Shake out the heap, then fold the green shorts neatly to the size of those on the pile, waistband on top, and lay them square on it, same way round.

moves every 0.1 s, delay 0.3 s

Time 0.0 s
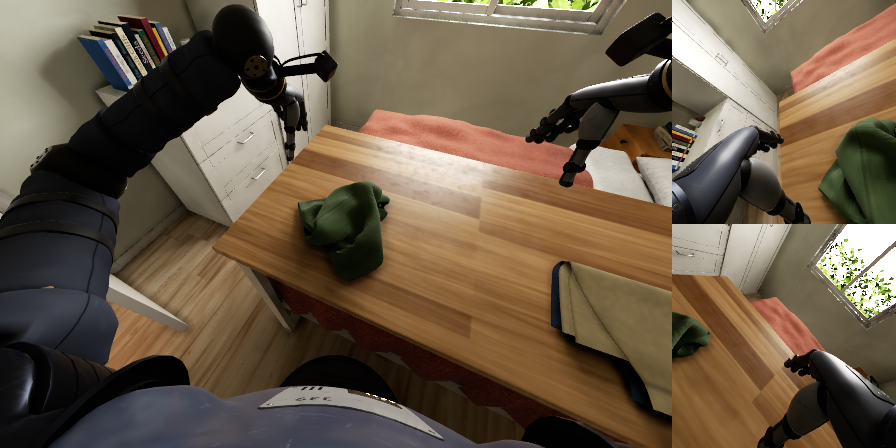C552 R590556329500600500513500599096t515488623i521606624m504606625r487607622l472604602e622501232 L479570364500600500487500401096t515512623i521394624m504394625r487393622l472396602e406556316 E507552

hold
E490500
E465500
E431499
E402498
E387498
E390498
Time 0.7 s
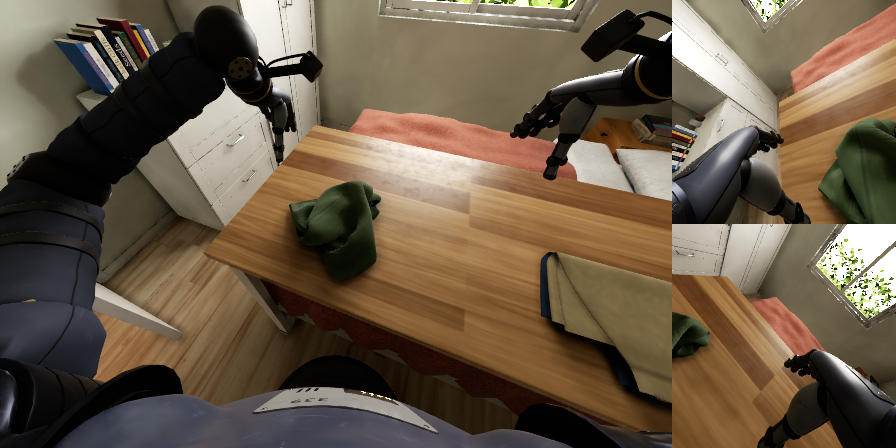C552 R582556336500600500505500600096t515488623i521606624m504606625r487607622l472604602e622501242 L468570362500600500495500400096t515512623i521394624m504394625r487393622l472396602e399556308 E503552

E412499
E446500
hold
hold
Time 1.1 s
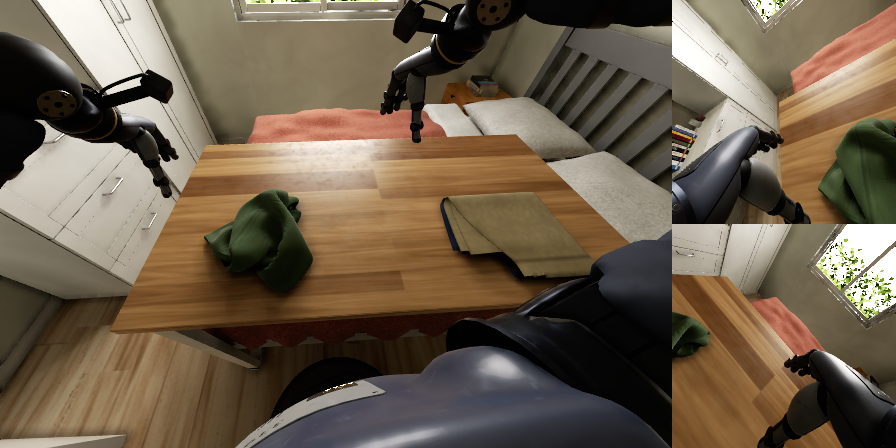C552 R526557361500600500459500591096t515488623i521606624m504606625r487607622l472604602e604501295 L413570333500600500540500409096t515512623i521394624m504394625r487393622l472396602e376556254 E476552

hold
hold
hold
hold
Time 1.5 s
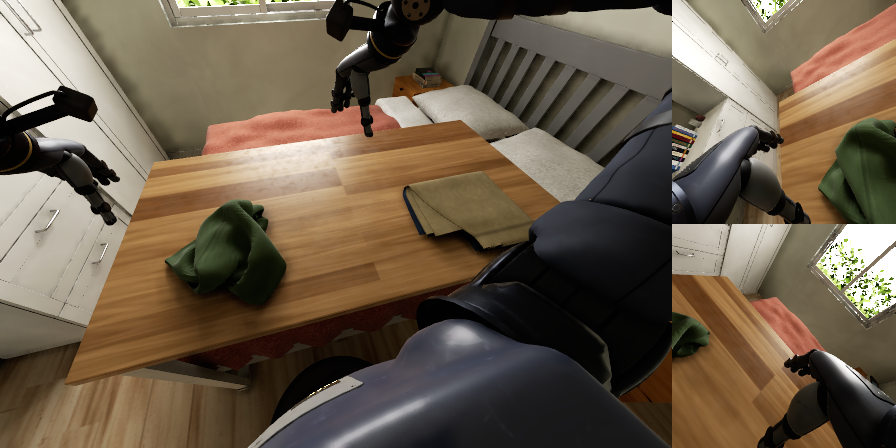C552 R508557363500600500448500585096t515488623i521606624m504606625r487607622l472604602e594501308 L400570321500600500552500415096t515512623i521394624m504394625r487393622l472396602e374556237 E468552

B500500498
B500500489
B500500472
R502500500 L502500501 B500500454
B500500442
B500500438
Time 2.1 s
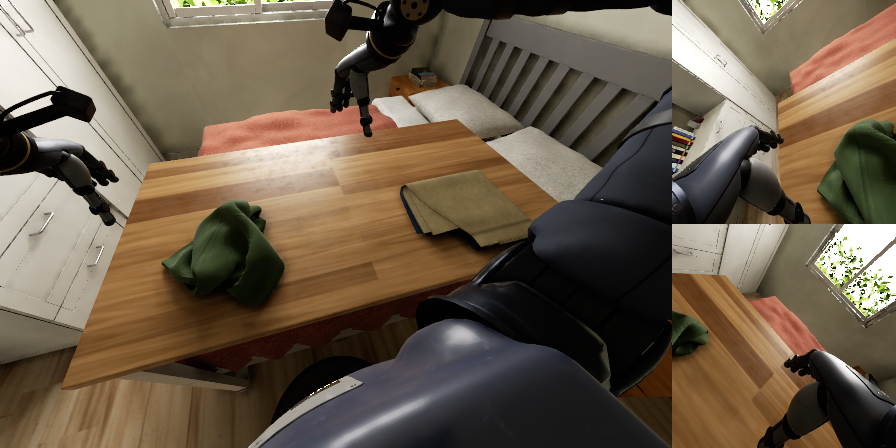C552 R508557363500600500448500585096t515488623i521606624m504606625r487607622l472604602e594501309 L400570320500600500552500415096t515512623i521394624m504394625r487393622l472396602e374556236 E468552

R501500500 L501499500 B500500440
B500500447
B500500461
L499500499 B500500479
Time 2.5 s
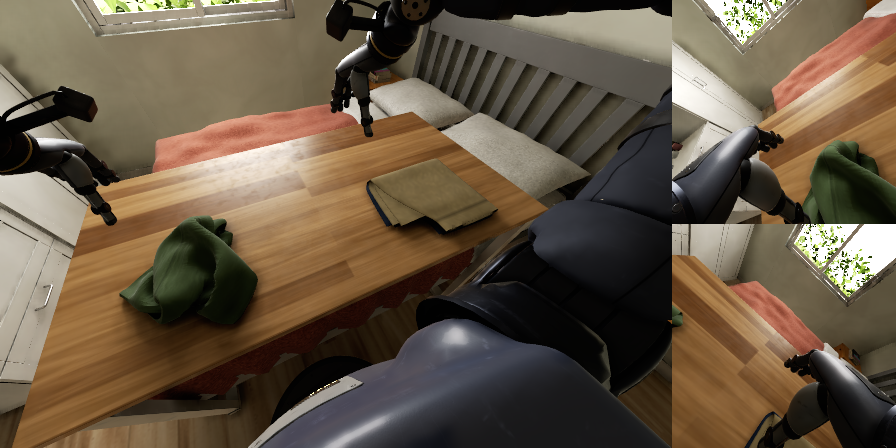C552 R509557363500600500448500585096t515488623i521606624m504606625r487607622l472604602e592501310 L400570321500600500552500415096t515512623i521394624m504394625r487393622l472396602e373556234 E468552

R498499499 L498500499
R497499499
hold
hold
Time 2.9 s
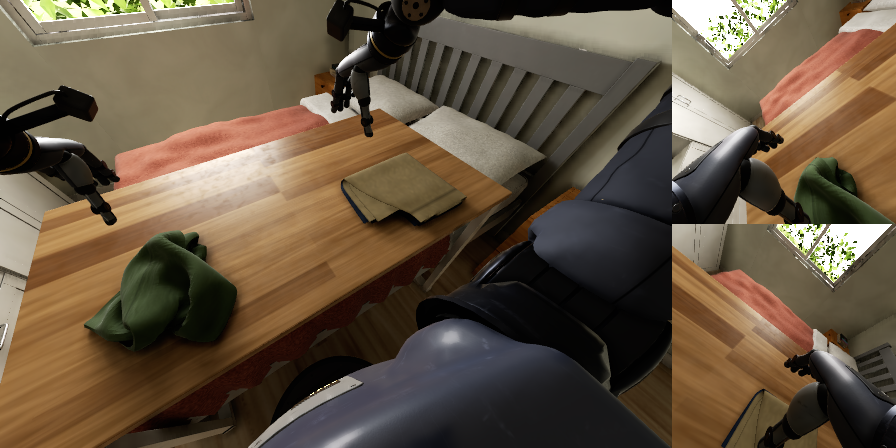C552 R509557363500600500448500585096t515488623i521606624m504606625r487607622l472604602e594501308 L400570321500600500552500415096t515512623i521394624m504394625r487393622l472396602e373556237 E468552

L501500500
hold
hold
hold
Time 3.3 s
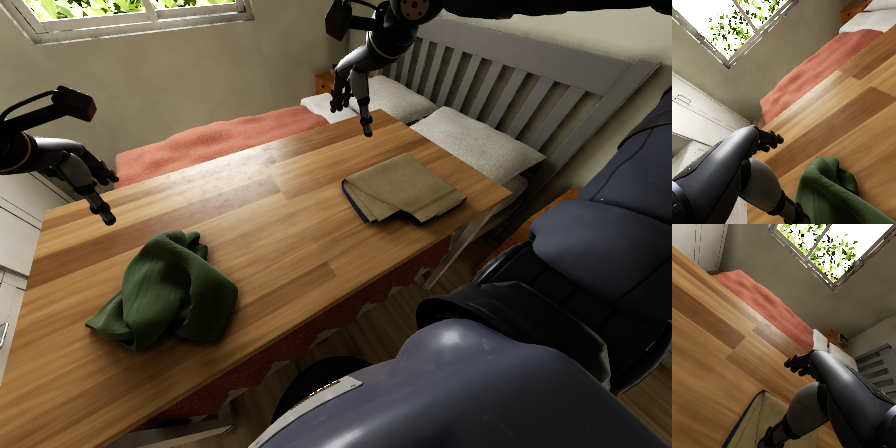C552 R508556363500600500448500585096t515488623i521606624m504606625r487607622l472604602e594501308 L400570321500600500552500415096t515512623i521394624m504394625r487393622l472396602e374556237 E468552

R500498500 L500498500
R500493500e500493500 L500493500e500493500
R500486500e500485500 L501486500e500485500
R500479500e500480500 L500479499e500480500
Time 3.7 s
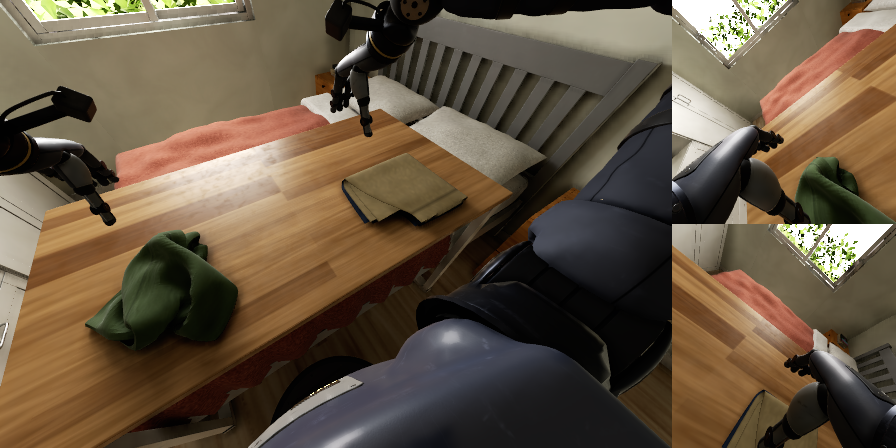C552 R508556363500600500448500585096t515488623i521606624m504606625r487607622l472604602e594501308 L400570320500600500552500415096t515512623i521394624m504394625r487393622l472396602e374556237 E468552

R500475499e500479499 L500474499e500478501
R500475499e500479499 L500475500e500478501
R500478500e500480500 L500479500e500479501
R500481501e500480500 L500481500e500480500
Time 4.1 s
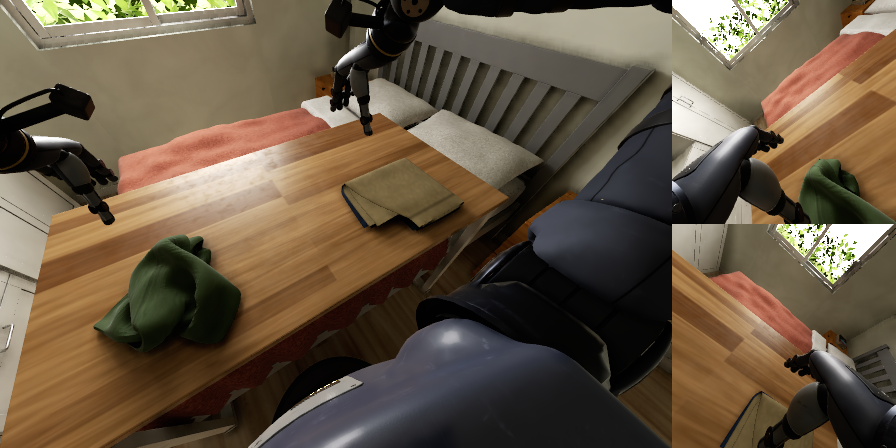C552 R508556363500600500448500585096t515488623i521606624m504606625r487607622l472604602e594502308 L400569320500600500552500415096t515512623i521394624m504394625r487393622l472396602e374557237 E468552

R500481500e500480500 L500482500e500481500
R500480500e500480500 L500480500e500480500
R500481500e500480500 L500481500e500481500
R501481500e500480500 L500481500e500481500
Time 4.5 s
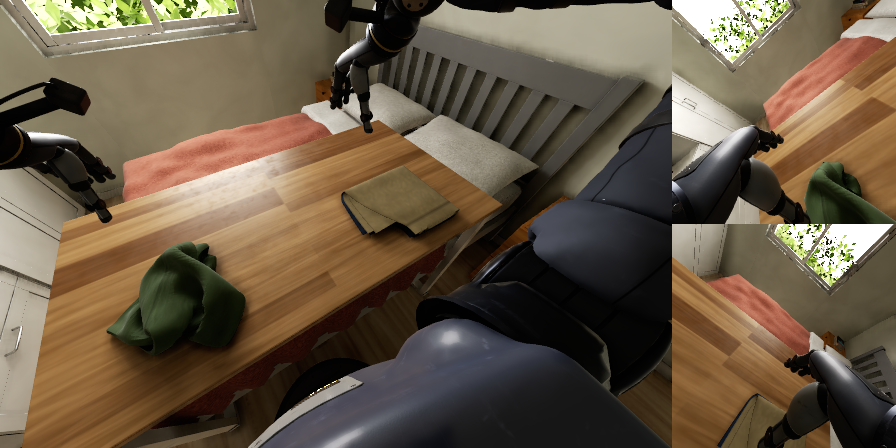C552 R508555363500600500448500585096t515488623i521606624m504606625r487607622l472604602e594501308 L400568320500600500552500415096t515512623i521394624m504394625r487393622l472396602e374556238 E468552

R500480499e500480500 L501480500e500480500
R500482499e500481501 L501482500e500480499
R500488500e500483502 L500488500e499485498
hold
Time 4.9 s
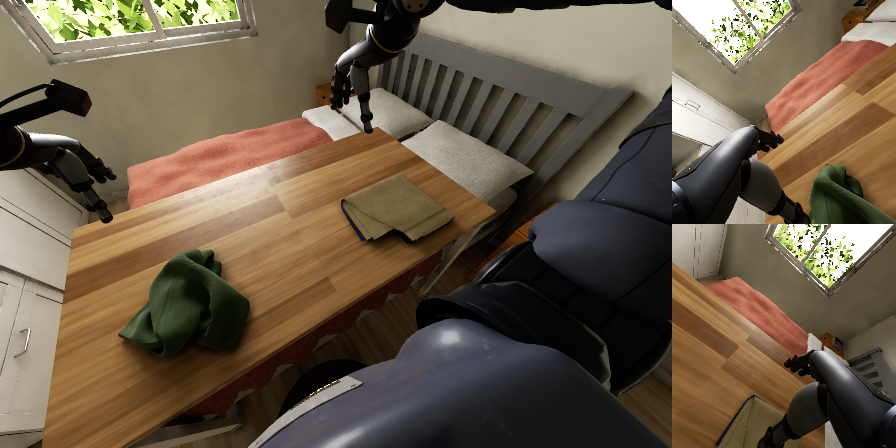C552 R508555363500600500448500585096t515488623i521606624m504606625r487607622l472604602e594501308 L400569321500600500552500415096t515512623i521394624m504394625r487393622l472396602e374556238 E468552

hold
hold
hold
hold
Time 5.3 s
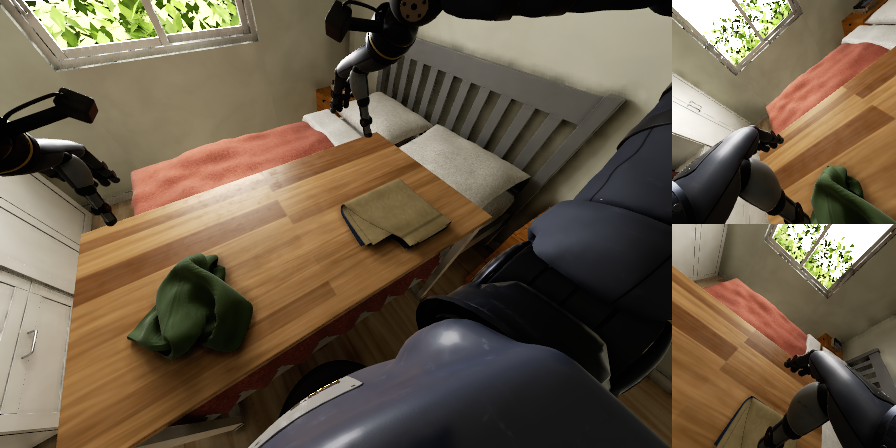C552 R508557363500600500448500585096t515488623i521606624m504606625r487607622l472604602e594501309 L400571321500600500552500415096t515512623i521394624m504394625r487393622l472396602e374556237 E468552

E504500
E522501
E552503
E584506
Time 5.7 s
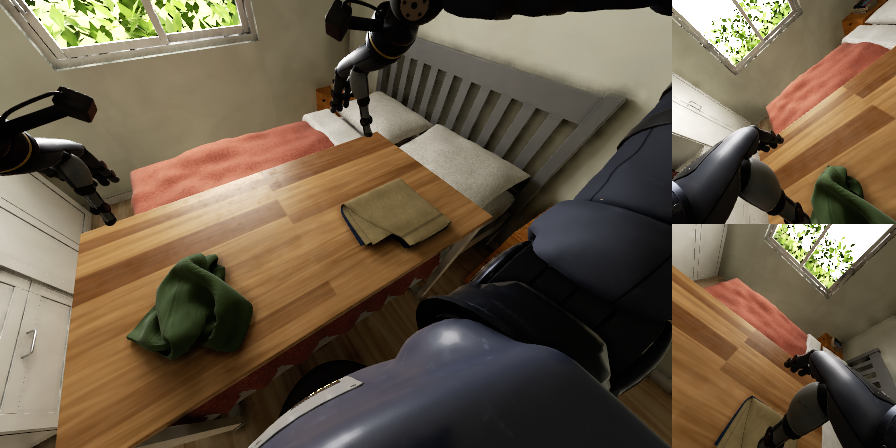C552 R508557363500600500448500585096t515488623i521606624m504606625r487607622l472604602e594501308 L400570321500600500552500415096t515512623i521394624m504394625r487393622l472396602e374556237 E468552

E606508
E611509
E596507
E564505
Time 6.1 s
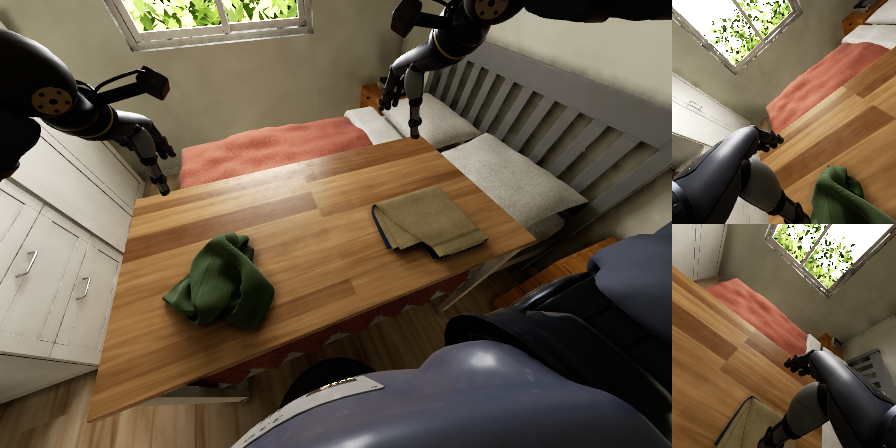C553 R539556358500600500469500595096t515488623i521606624m504606625r487607622l472604602e610501284 L424570342500600500531500405096t515512623i521394624m504394625r487393622l472396602e379556267 E482553

hold
hold
hold
hold
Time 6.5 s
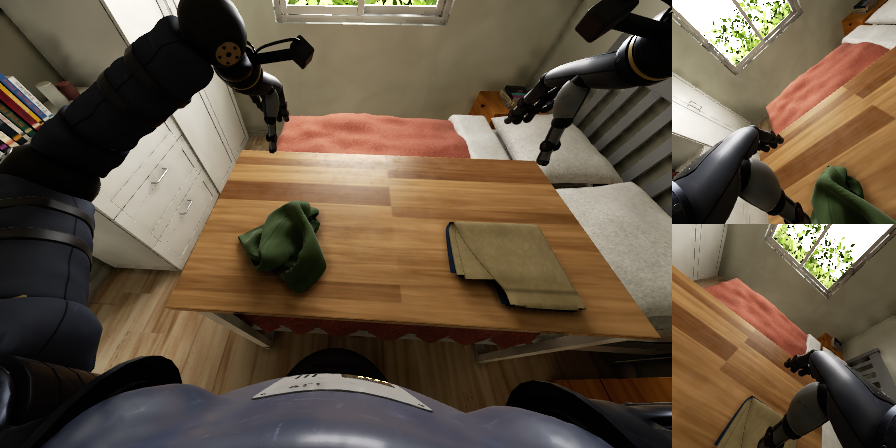C554 R584556334500600500507500600096t515488623i521606624m504606625r487607622l472604602e622500239 L472570363500600500492500400096t515512623i521394624m504394625r487393622l472396602e402555311 E504554

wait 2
L499512507
L498524515
L498530518
L498530519
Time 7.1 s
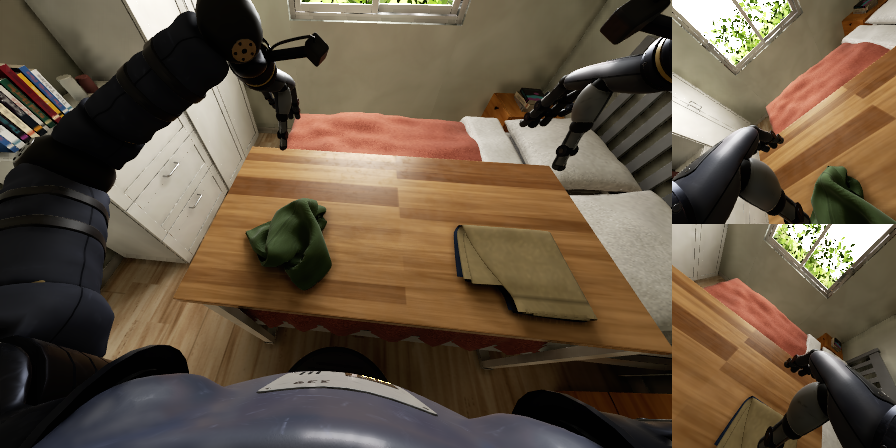C555 R587556332500600500510500600096t515488623i521606624m504606625r487607622l472604602e622500236 L475570364500600500490500401096t515512623i521394624m504394625r487393622l472396602e404555313 E506554

L499529518
L499528517
L498529517
L498529518
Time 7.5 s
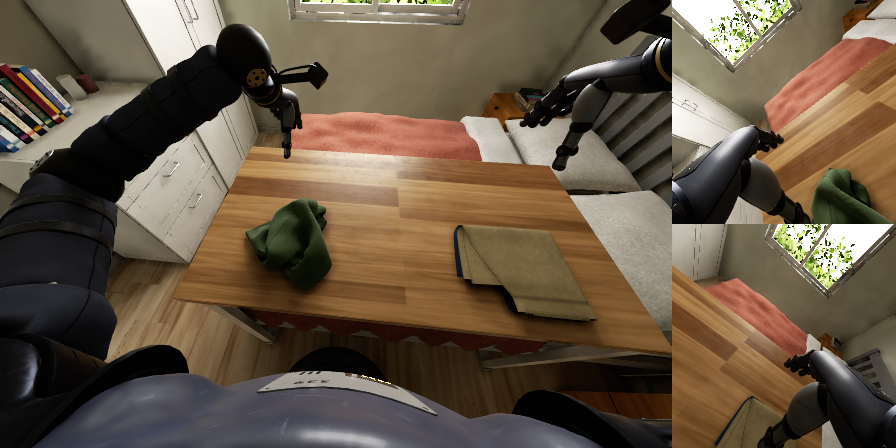C555 R587556332500600500510500600096t515488623i521606624m504606625r487607622l472604602e622500236 L474581371500600499490499401096t515512623i521394624m504394625r487393622l472396602e404561313 E506554

L498529518
L499529518e504509500
L499529517e504508500
L498528517
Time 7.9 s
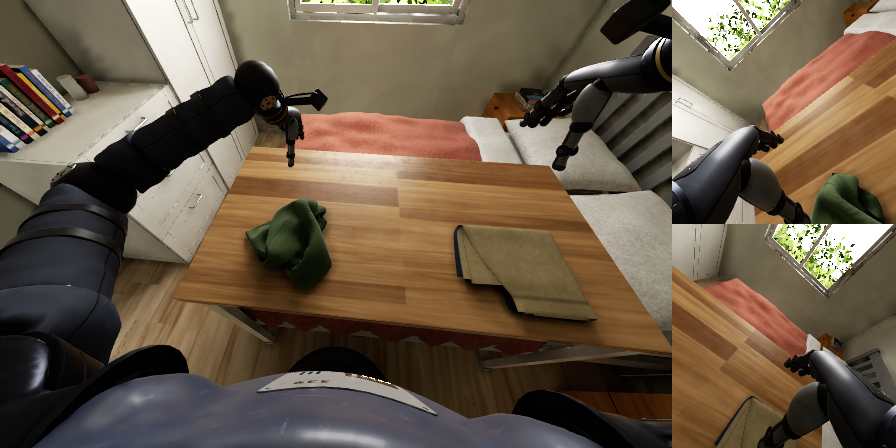C555 R587556332500600500510500600096t515488623i521606624m504606625r487607622l472604602e622500236 L474594379500600499490499401096t515512623i521394624m504394625r487393622l472396602e405567313 E506554

L498529518
L498526517501501500500
L499516510
L500505503
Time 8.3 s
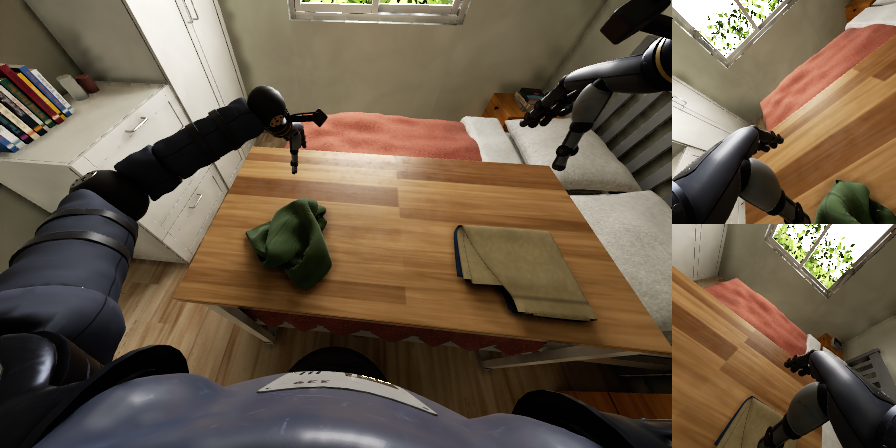C555 R587556332500600500510500600096t515488623i521606624m504606625r487607622l472604602e622500236 L473607387500600499490499401096t515512623i521394624m504394625r487393622l472396602e408571313 E506554

hold
hold
hold
hold
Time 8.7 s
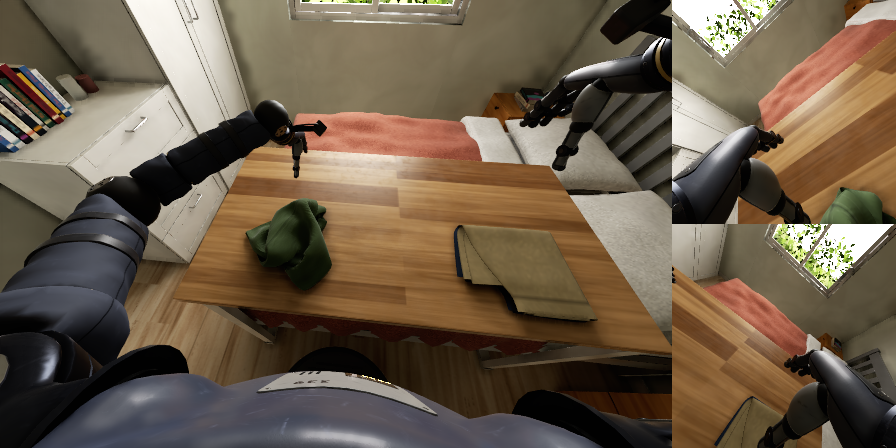C555 R587556332500600500510500600096t515488623i521606624m504606625r487607622l472604602e622500236 L473615392500600500489500401096t515512623i521394624m504394625r487393622l472396602e410574313 E506554

L510510490500504500500t500492501i500508501m500508500r500508500l500506503
L520520481500509500500t500489501i500512501m500512500r500512500l500509505
L523523479500512500500t500488501i500513501m500512500r500512500
L521522480500512500500t500489500i500510500m500511500r500511500l501506503
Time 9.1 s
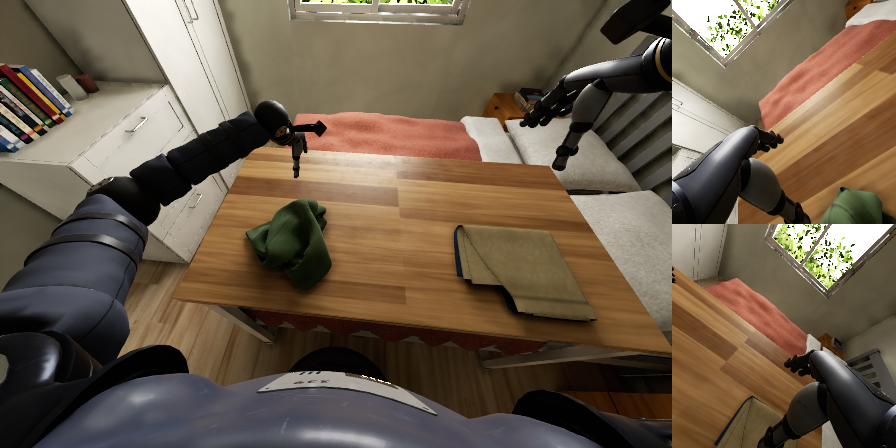C555 R587556332500600500510500600096t515488623i521606624m504606625r487607622l472604602e622500236 L473615391500600500488500401096t515512623i521395624m504394625r487393622l472396602e410574313 E506554

L519523483500511500500t500489501i500505501m500503500r500506500l501505502
L516523485500511500500t500498500i500501500m500502500r500502500l500501500
L512522488500512500500t500492500i500503500m500502500r500502500l500503501e499506497
L508521490500511500500t501480498i500510499m500507499
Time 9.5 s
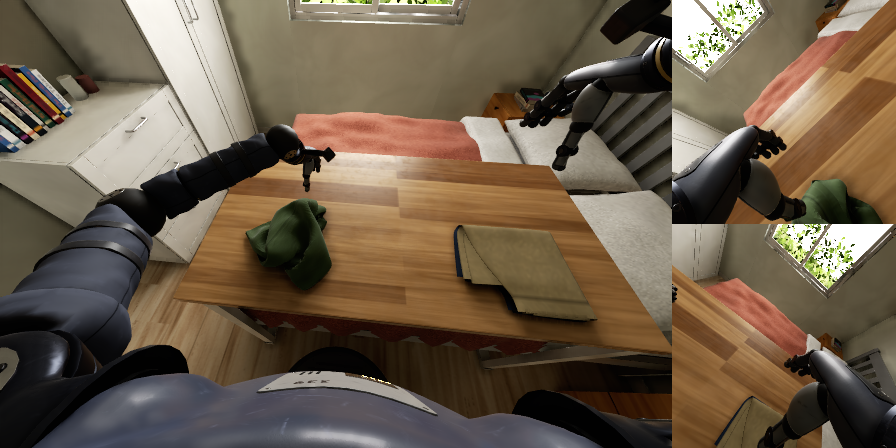C555 R587556332500600500510500600096t515488623i521606624m504606625r487607622l472604602e622500236 L483625382500600500471500404072t515497624i521411626m504409625r488409622l472406607e410579311 E506554

L504520494500506499500t499500500i500499500m500501500
L502521495t500508500i500497500m500501500
L501521496t499512500m500499501
L501520497
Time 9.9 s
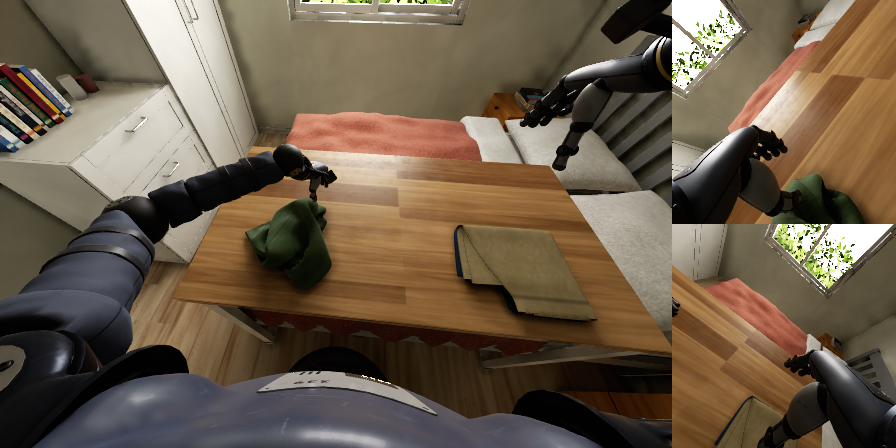C555 R587556332500600500510500600096t515488623i521606624m504606625r487607622l472604602e622500236 L488634377500600501456500410052t516482624i521417626m504414625r488412622l472409608e410583310 E506554

L501520497
L501519497
L501519498
L501517499
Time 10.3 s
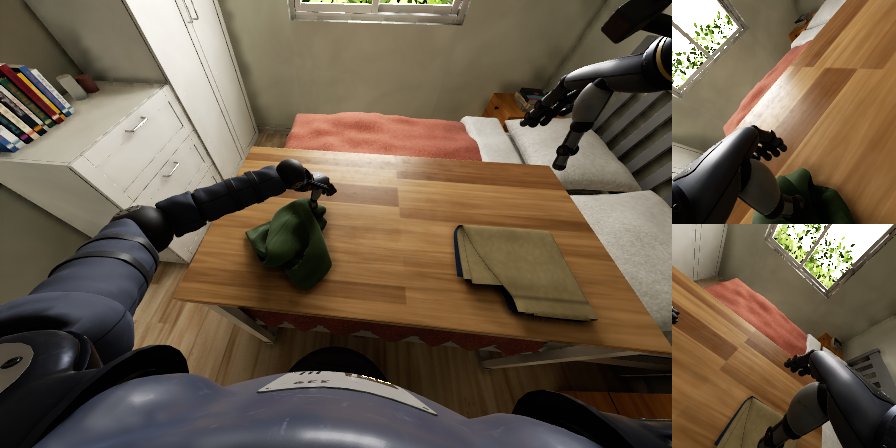C555 R587555332500600500510500600096t515488623i521606624m504606625r487607622l472604602e622500236 L488644376500600500456500410066t515494624i521412626m504413626r488412622l472409609e411587308 E506554

L500511499
hold
Lt501500500
hold
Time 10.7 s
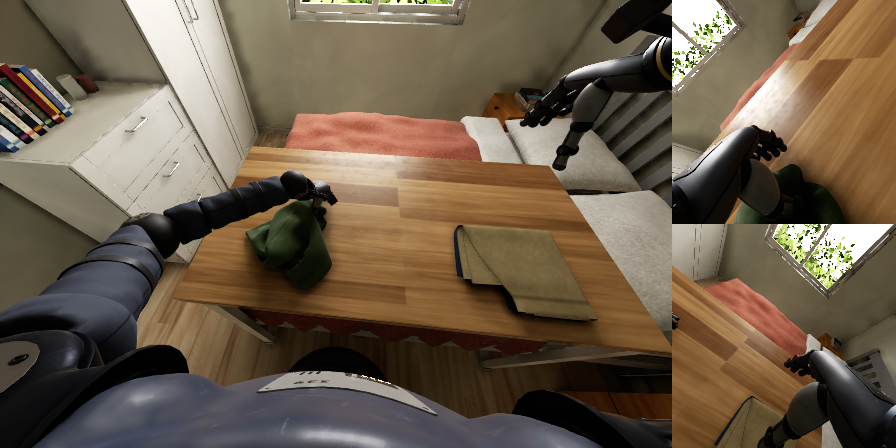C555 R587555332500600500510500600096t515488623i521606624m504606625r487607622l472604602e622500236 L489651375501600500456500410066t514494624i521412626m504413626r488412622l473409609e413591307 E506554

hold
Lt501494501i500503500m500505500r500505500l500506501
Lt501494500
Li500503499m500505499r500505500l500506500
Li500504500m500505500r500505500l500503500
Lt501495500i500505500m500505500r500505500l500503500
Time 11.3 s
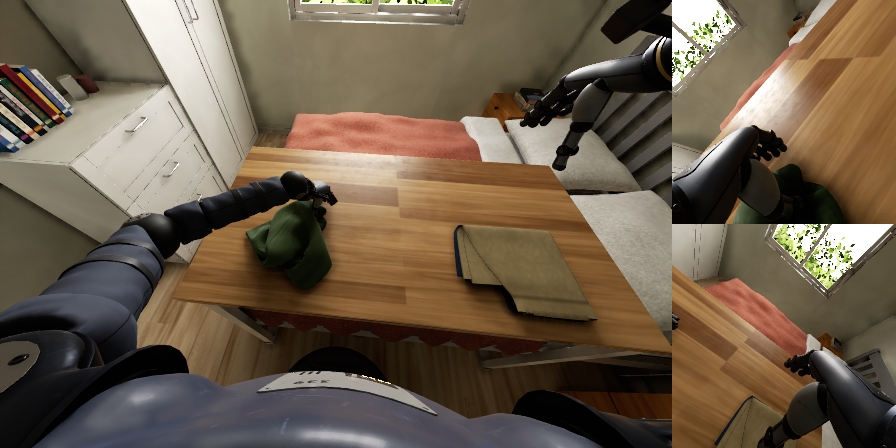C555 R587556332500600500510500600096t515488623i521606624m504606625r487607622l472604602e622500236 L489651375500600500456500410065t514493624i521413626m504414626r488413622l473411609e413591307 E506554

Lt501495500i500505500m500505500r500505500l500504500
Lt501494500i500505500m500505500r500505500
Li500505500m500505500r500505500l500504500
Lt501494500i500505500m500505500r500505500l500504500
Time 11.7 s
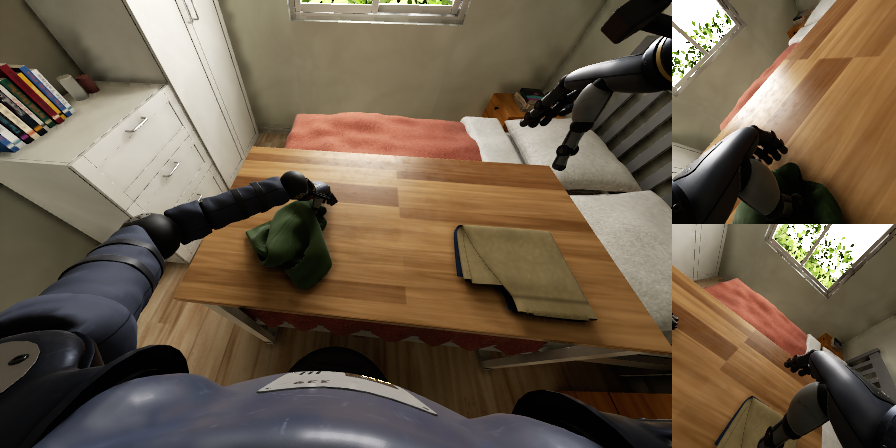C555 R587555332500600500510500600096t515488623i521606624m504606625r487607622l472604602e622500237 L489651375500600500456500410057t514491624i521418626m504421626r488420622l473418609e413591307 E506554

Li500505500m500505500r500505500l500504500
Lt501494500i500505500m500505500r500505500l500504500
Lt501494500i500505500m500505500r500505500l500504500
Lt501493500i500505500m500505500r500505500l500504500
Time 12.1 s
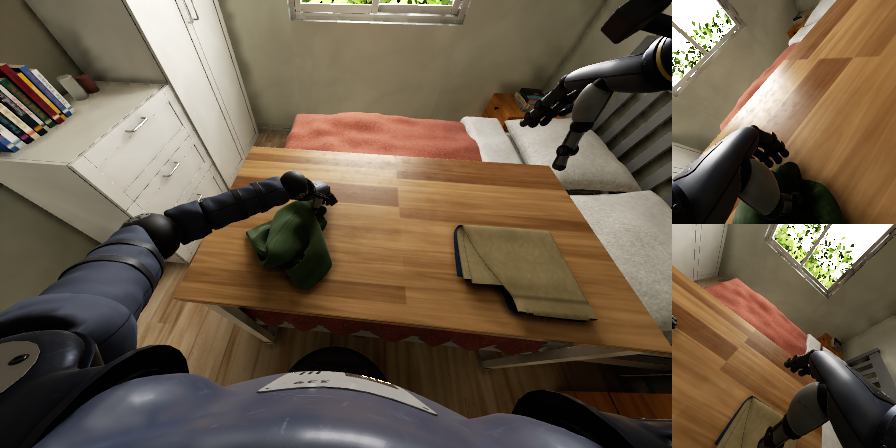C555 R587555332500600500510500600096t515488623i521606624m504606625r487607622l472604602e622500237 L489651375500600500456500410049t514489624i521424625m504427625r488426622l473423609e413591307 E506554

Li500505500m500505500r500505500l500505500
Lt501493500i500505500m500505500r500505500l500505500
Lt501493500i500505500m500506500r500505500l500505500
Lt500493500i500505500m500506500r500505500l500505500
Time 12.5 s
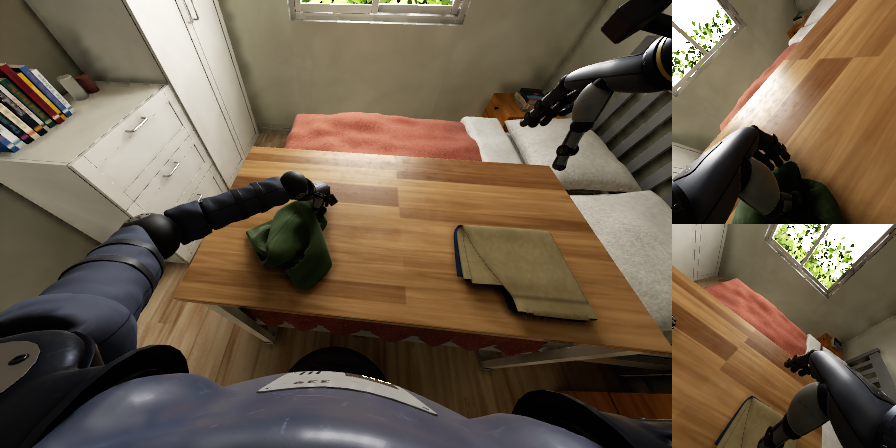C555 R587555332500600500510500600096t515488623i521606624m504606625r487607622l472604602e622500237 L489651375500600500456500410041t514488624i521431625m504433626r488432622l472428609e413591307 E506554

Lt500498500i500506500m500506500r500505500l500506500
Li500506500m500506500r500505500l500506500
Lt501498500i500506500m500506500r500505500l500506500
Li500506500m500506500r500506500l500506500
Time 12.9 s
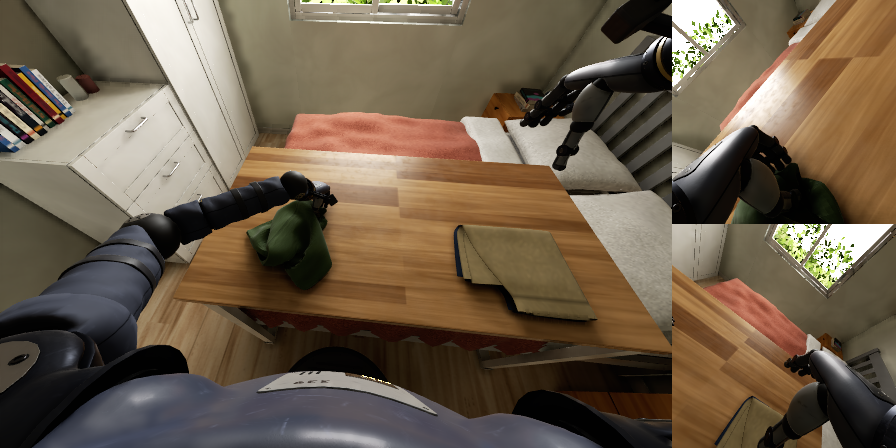C554 R587555332500600500510500600096t515488623i521606624m504606625r487607622l472604602e622500237 L489651375500600500456500410033t514486624i521436626m504440626r488438622l472434609e413591307 E506554

Li500507499m500506499r500506500l500506500
Li500507499m500506499r500506500l500506500
Li500507499m500505499r500506500l500506500
Ll501506500
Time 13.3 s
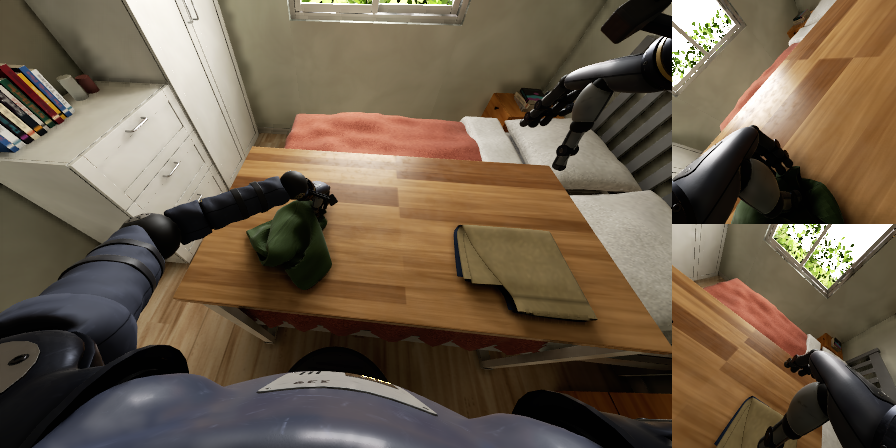C555 R587555332500600500510500600096t515488623i521606624m504606625r487607622l472604602e622500236 L489651375500600500456500410027t514487624i521443626m504447626r488445622l472442610e413591307 E506554

Lt501491500m500501500
Lt502475496i499508497m500504498
Lt503460490i498515493m501509496
Lt505454482i498521489m501511494
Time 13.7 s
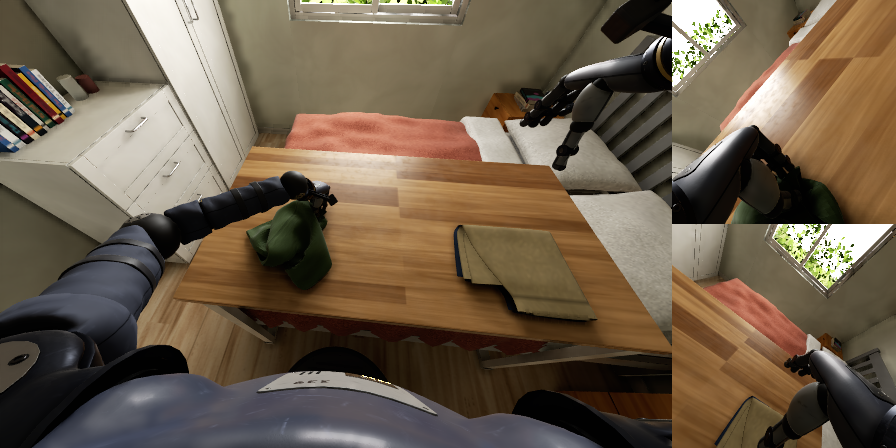C555 R587555332500600500510500600096t515488623i521606624m504606625r487607622l472604602e622500236 L489651375500600500456500410020t514487625i521450625m504452625r488452622l472449610e413591307 E506554

L499502500500500500500t504462483i497520489
L500501500t504462483
hold
Lt505462482
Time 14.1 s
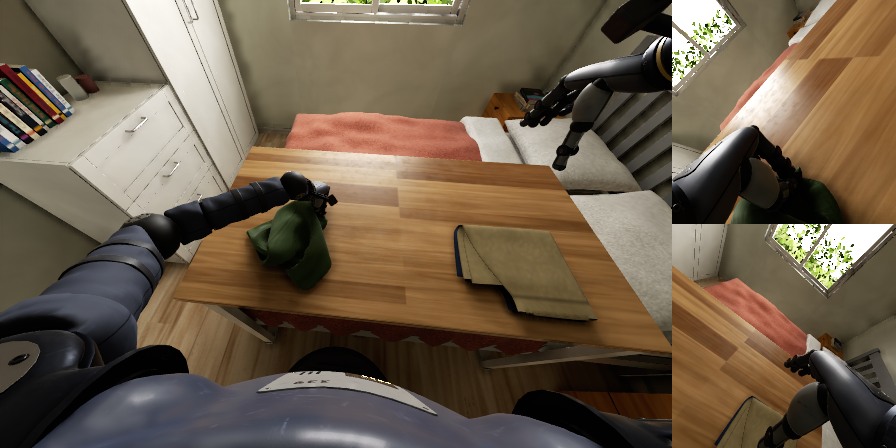C555 R587555332500600500510500600096t515488623i521606624m504606625r487607622l472604602e622500236 L489651375500600500456500410002t515471623i521455624m506454625r488453622l473451610e413591307 E506554

Lt505462482
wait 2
L499495501
L499488501
L500483500t505462482
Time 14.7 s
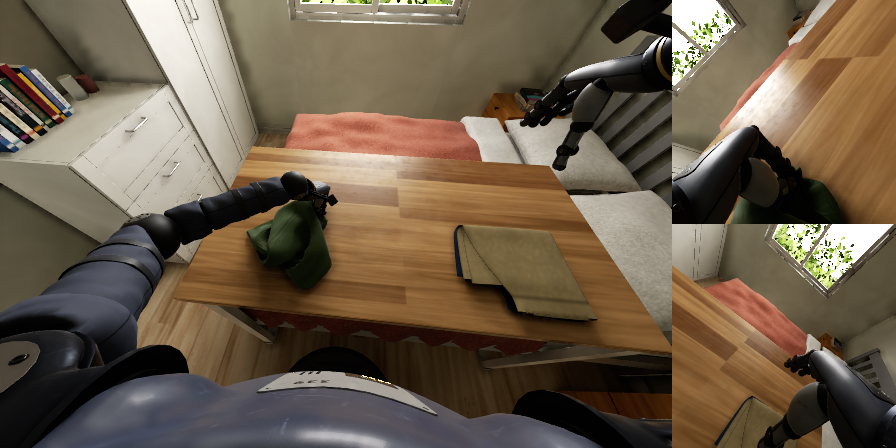C555 R587555332500600500510500600096t515488623i521606624m504606625r487607622l472604602e622500236 L489651375500600500456500410001t515470623i521455624m505453625r488453622l473451610e413591307 E506554

L500481500e496489504
L500479500
L500477499
L500476498502501499500
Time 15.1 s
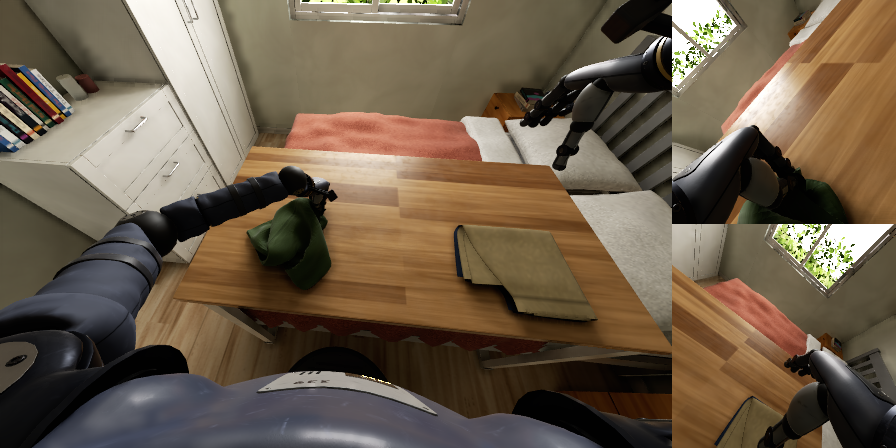C555 R587555332500600500510500600096t515488623i521606624m504606625r487607622l472604602e622500236 L488646375500600500456500410000t515468623i521455624m505454625r488453622l473451610e412589307 E506554

L499474499505501498500
L499472498506501497500
L500471497506501497500
L500470497506501497500
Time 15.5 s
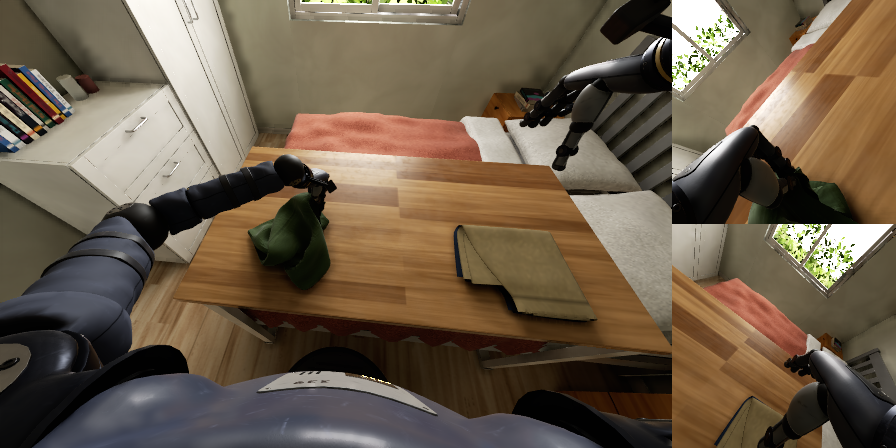C555 R587556332500600500510500600096t515488623i521606624m504606625r487607622l472604602e622500236 L488636374501600502455503411000t515468623i521455624m505454625r488453622l473451610e409585308 E506554

L499468497506501497500
L499466496505501497500e489488499
L499464496505501497500e489486499
L499462495506501497500
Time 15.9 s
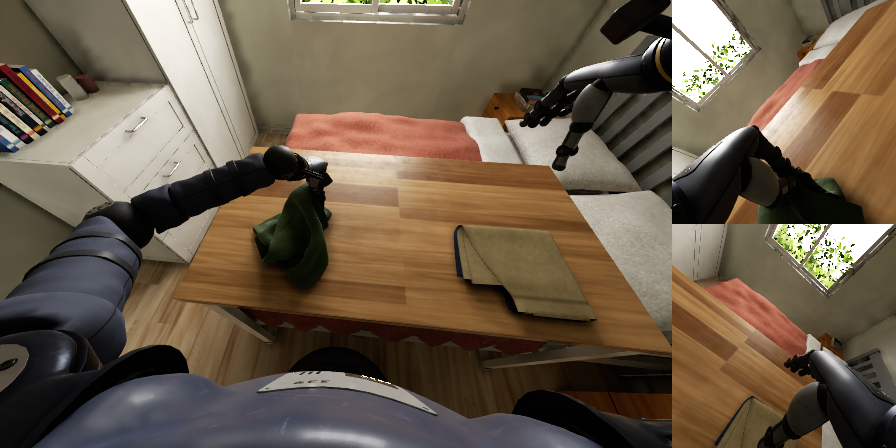C555 R587556332500600500510500600096t515488623i521606624m504606625r487607622l472604602e622500236 L488623374506599512455513412000t515468623i521455624m505454625r488453622l473451610e405583306 E506554

L499461495506501497500
L500460495505502497500
L499461496505501497500
L499476497
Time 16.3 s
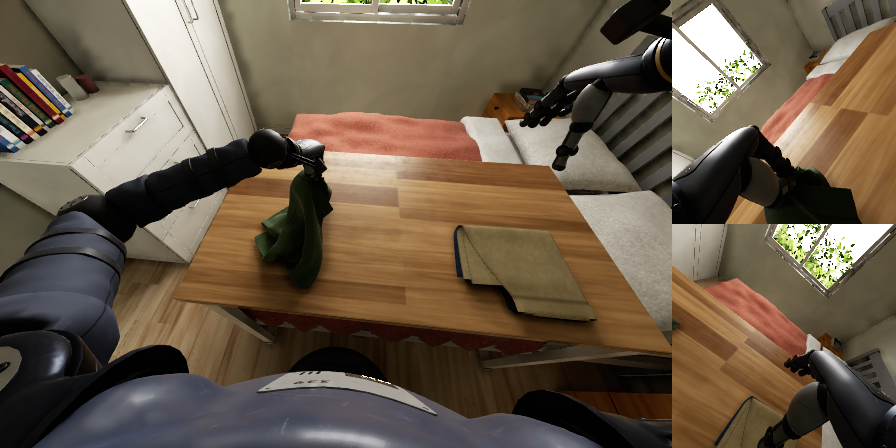C555 R587556332500600500510500600096t515488623i521606624m504606625r487607622l472604602e622500236 L488607372511597521454523414000t515468623i521455624m505454625r488453622l473451610e400578306 E506554

L500492498
L500499500500501500500
hold
hold
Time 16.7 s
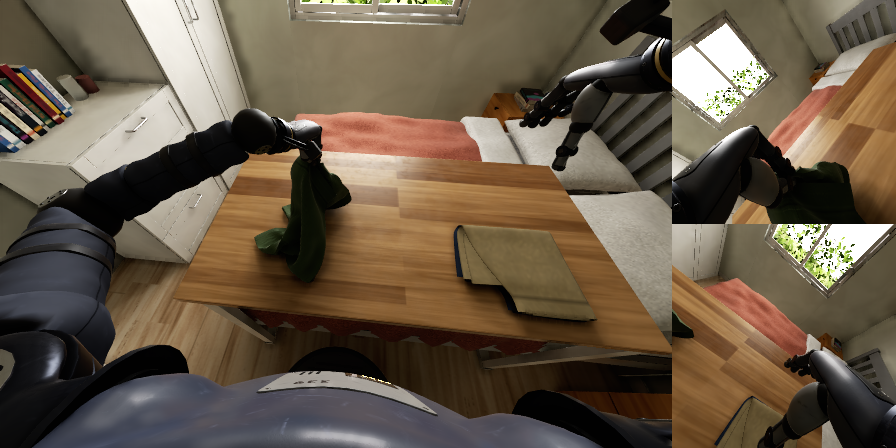C555 R587556332500600500510500600096t515488623i521606624m504606625r487607622l472604602e622500236 L488594371514596526454529416000t515467623i521455624m505454625r488453622l473451610e397573306 E506554

hold
hold
hold
hold
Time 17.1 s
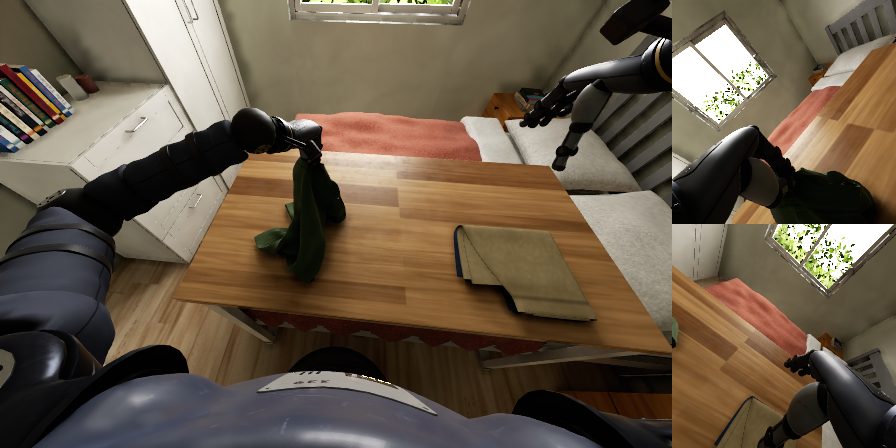C555 R587556332500600500510500600096t515488623i521606624m504606625r487607622l472604602e622500236 L488595371515596526453529417000t515467623i521455624m505454625r488453622l473451610e397573305 E506554

hold
hold
hold
hold
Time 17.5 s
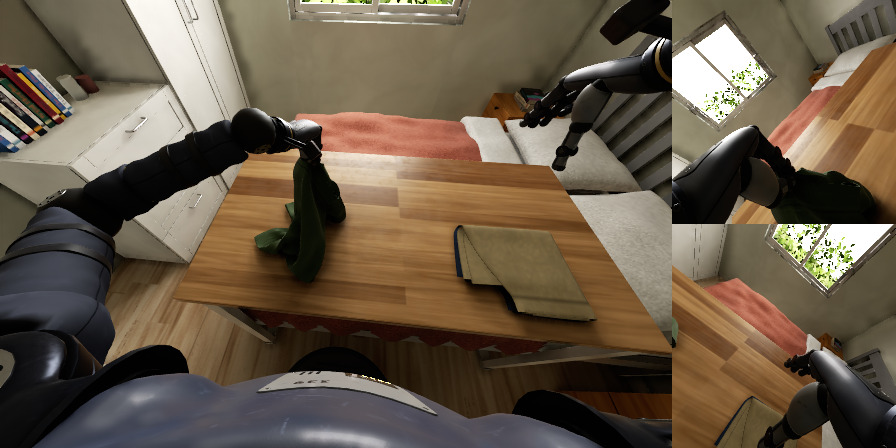C555 R587556332500600500510500600096t515488623i521606624m504606625r487607622l472604602e622500236 L488595371515596526453529417000t515467623i521455624m505454625r488453622l473451610e397573305 E506554

hold
L501481498503500498500
L501463496506501496500e496487501
L501456494506502496500e494484501
L502457494506503496500e496485501
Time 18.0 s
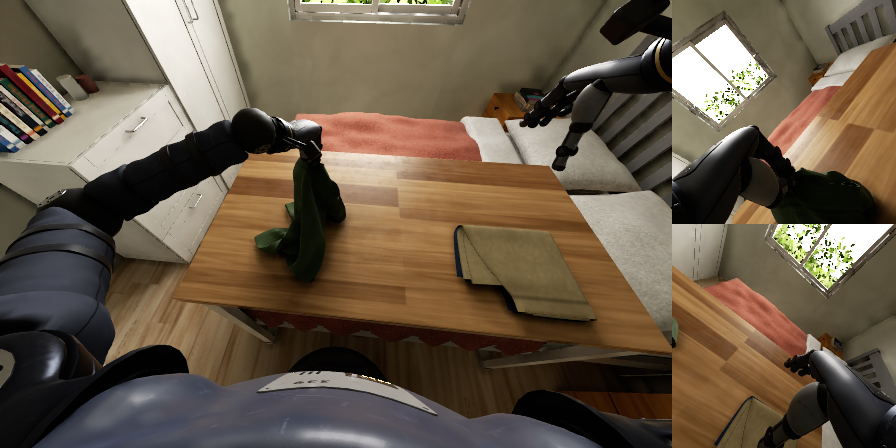C555 R587556332500600500510500600096t515488623i521606624m504606625r487607622l472604602e622500236 L488595371515596526453529417000t515467623i521455624m505454625r488453622l473451610e397573305 E506554

L502457494506502496500
L502457495506502496500
L502458495506502495500
L501457495506502495500
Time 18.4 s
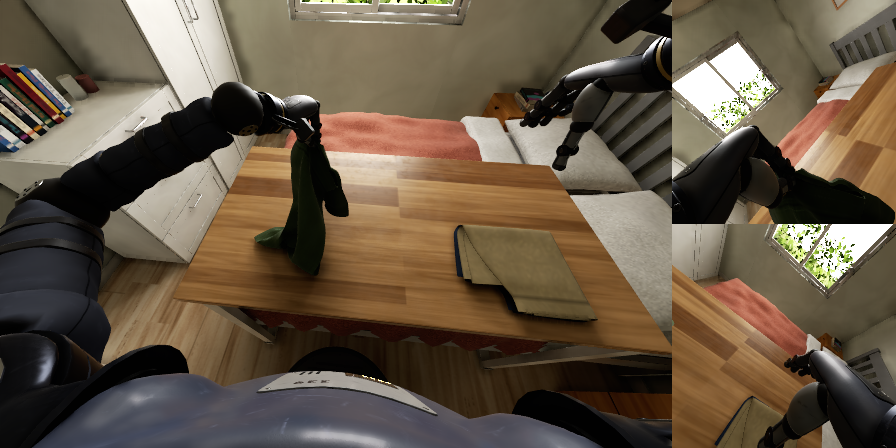C555 R587556332500600500510500600096t515488623i521606624m504606625r487607622l472604602e622500236 L489577369521592534453540421000t515467623i521455624m505454625r488453622l473452610e395568306 E506554

L501457494507502496500
L502457494507502496500
L502458495506503496500e499486502
L502458496506503495500e500484502
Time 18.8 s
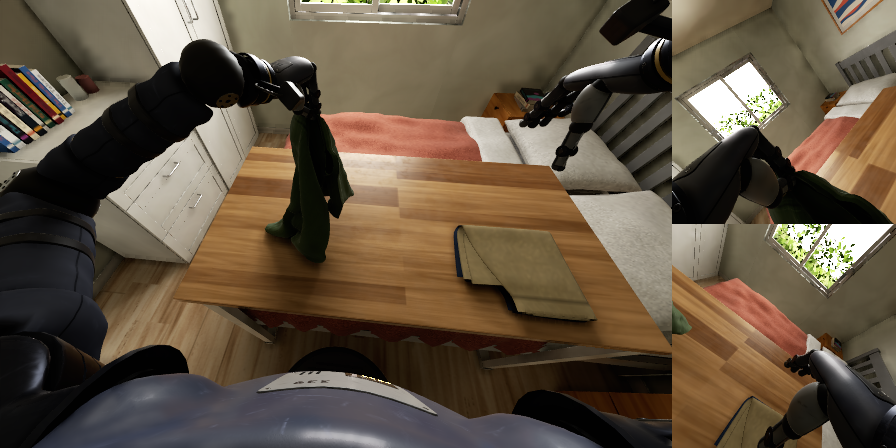C555 R587556332500600500510500600096t515488623i521606624m504606625r487607622l472604602e622500236 L490559367528587541454550426000t515467623i521455624m505454625r488453622l473452610e395563306 E506554

L501458495506502495500
L501458494506502496500
L502457495507502496500t505464482
L502457495507502495500
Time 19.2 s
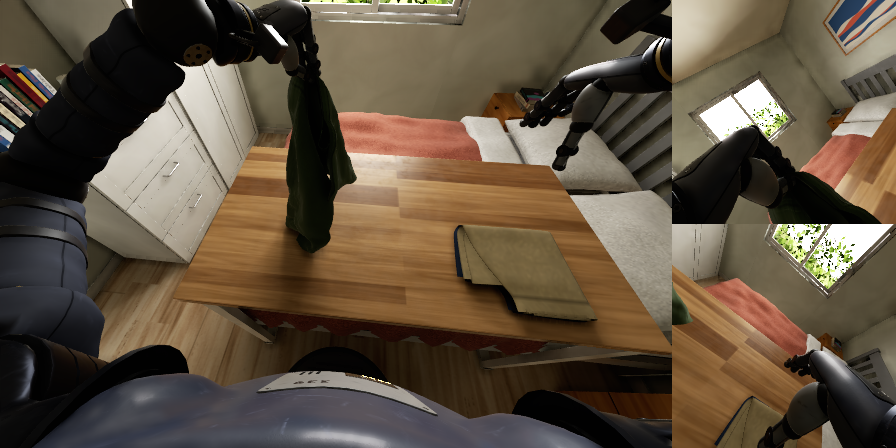C555 R587556332500600500510500600096t515488623i521606624m504606625r487607622l472604602e622500236 L491540365535580548455560434000t515467623i521455624m505454625r488453622l473452610e395556307 E506554

L502458495506502495500
L501458495506502496500
L502458494507502496500e506483503
L502458494507502495500m501511493e505483502
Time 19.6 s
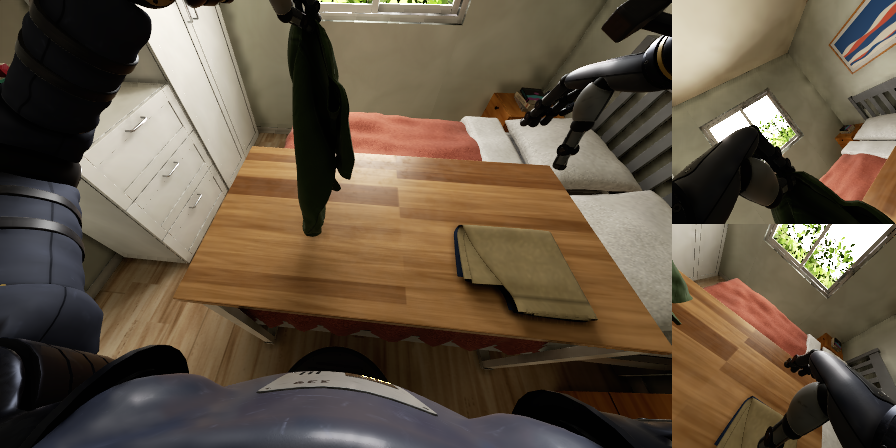C555 R587555332500600500510500600096t515488623i521606624m504606625r487607622l472604602e622500236 L492521364542573555458569441000t515467623i521455624m505454625r488453622l473452610e397550309 E506554

L501458495506502495500
L501458495506502496500
L502459495507502496500
L502462496506502495500m502510494
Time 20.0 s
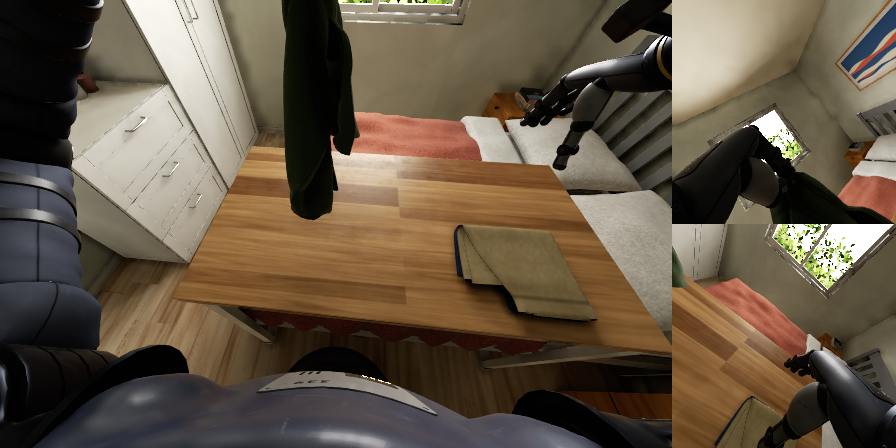C555 R587555332500600500510500600096t515488623i521606624m504606625r487607622l472604602e622500236 L493502362548564560461577449000t514466623i521455624m504454625r488453622l473451610e400543311 E506554

L501476497504501497500
L500491498
hold
hold
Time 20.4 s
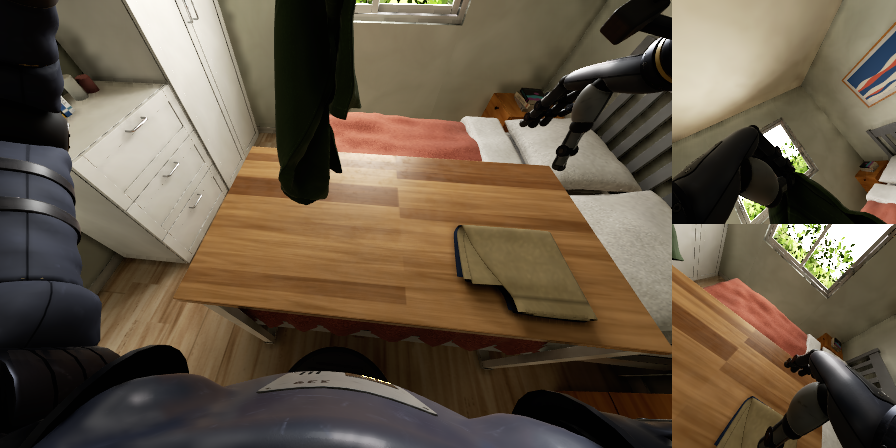C555 R587556332500600500510500599096t515488623i521606624m504606625r487607622l472604602e622500236 L494484360554555563464583458000t514465623i521454624m503454625r488453622l473451610e404537312 E506554

hold
hold
E500498
E498483
